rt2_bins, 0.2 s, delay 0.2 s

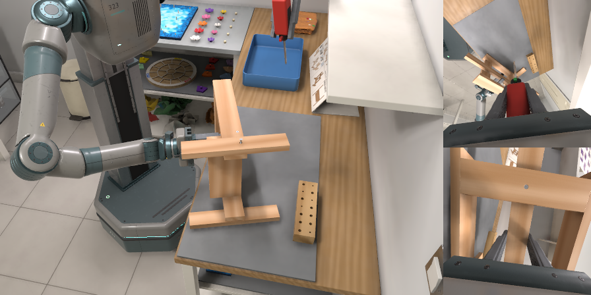R 589 -15 958, 65 76 0, -4 4 100, 50. L 600 202 1262, 27 -45 -85, 95 27 16, 42. Base. Camera 1178 -665 1818, -49 51 -71, 73 68 -1

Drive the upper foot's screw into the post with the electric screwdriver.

0 128 128 128 128 128 128 176 144 92 134 126 131 119 192 128 128 128
